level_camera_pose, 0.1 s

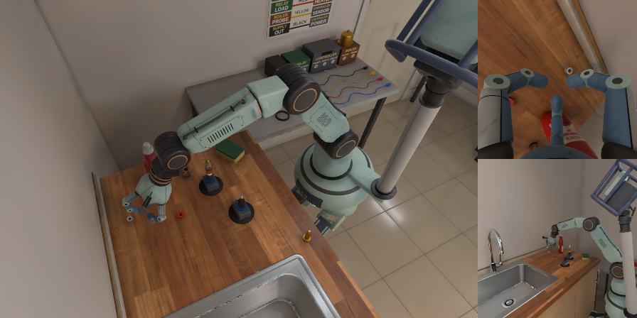R -279 749 439, -46 87 -15, -69 -24 68, 31, tips 0 -23 133, 20 12 132, -21 11 133. Base. Camera 834, 0 76 65, 100 0 0
R430687360454587485431476568031t500500500i500500500m500500500 B500500500

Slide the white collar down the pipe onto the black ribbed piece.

R420691364453587486433475570031
